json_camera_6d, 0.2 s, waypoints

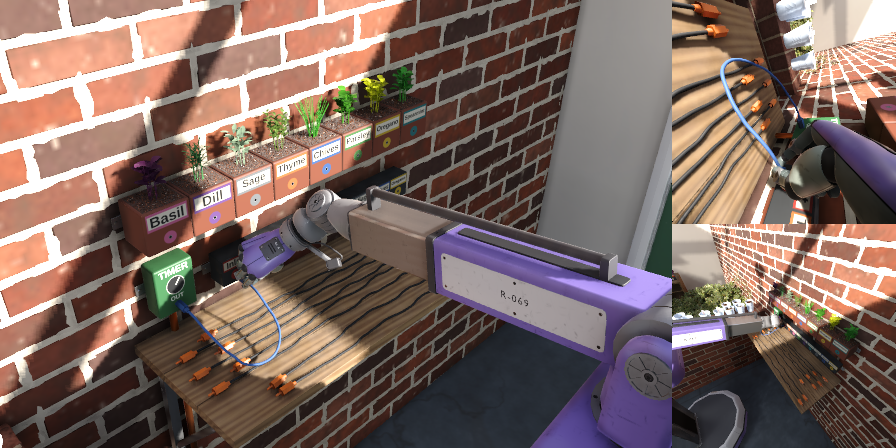R -172 112 1319, -40 42 81, -76 34 -55, 0, tips 19 45 121, 20 61 122, 7 36 81, -8 29 69, -16 30 59. Base. Camera 878, 0 -85 -53
{"arm": {"position": [-0.172, 0.112, 1.319], "rotation": [0.514, 0.838, -0.185, -0.759, 0.343, -0.553], "gripper": 0.000, "thumb": [0.019, 0.045, 0.121], "index": [0.020, 0.061, 0.122], "middle": [0.007, 0.036, 0.081], "ring": [-0.008, 0.029, 0.069], "little": [-0.016, 0.030, 0.059]}, "base": [0.000, 0.000, 0.000]}

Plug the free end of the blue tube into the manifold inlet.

{"arm": {"position": [-0.174, 0.110, 1.322], "rotation": [0.513, 0.839, -0.179, -0.757, 0.344, -0.556], "gripper": 0.000, "thumb": [0.019, 0.067, 0.110], "index": [0.020, 0.040, 0.115], "middle": [0.007, 0.035, 0.077], "ring": [-0.008, 0.029, 0.065], "little": [-0.016, 0.030, 0.058]}, "base": [0.000, 0.000, 0.000]}
